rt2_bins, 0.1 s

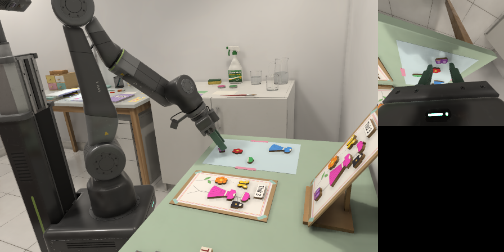R 428 78 28, 50 4 -86, -8 100 0, 42. Base. Camera 414 -759 391, -10 94 -33, 99 7 -10

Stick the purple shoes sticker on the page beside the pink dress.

0 128 128 125 128 128 128 186 128 128 128
